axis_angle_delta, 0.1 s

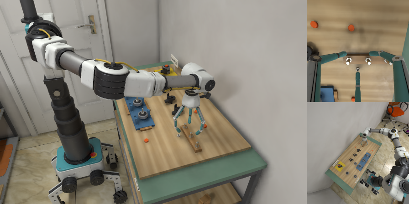R 582 -423 57, 0 0 -100, -50 -87 0, 80, tips 0 -46 199, 40 23 199, -40 23 200. Base. Camera 211 -1129 782, 22 78 -59, 96 -30 -3

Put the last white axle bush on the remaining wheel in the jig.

position: -0.4 0.1 1.6; gripper: 5.9; thumb: 0.0 1.2 0.0; index: -1.0 -0.6 0.0; middle: 1.0 -0.6 0.0
